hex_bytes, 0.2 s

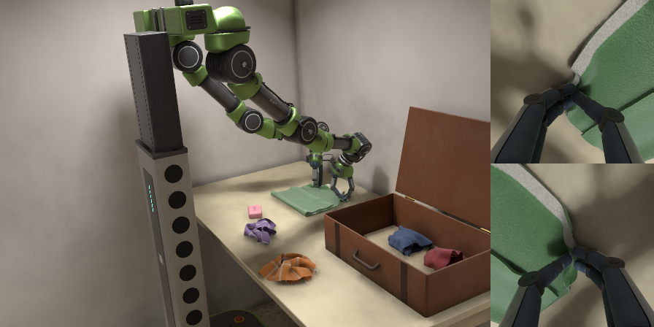R 334 795 1880, 0 100 0, 97 0 -25, 0, tips 0 -9 146, 12 9 147, -12 9 147. L 250 795 2048, 0 100 0, -36 0 -93, 0, tips 0 6 146, 12 -4 146, -12 -2 147. Base. Camera 815, -3 31 95, 100 9 0

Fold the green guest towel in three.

800800800800800800FFF800800800800800800800800800800800800800800800FFF8007CF7D98008257E18008297ED800800800
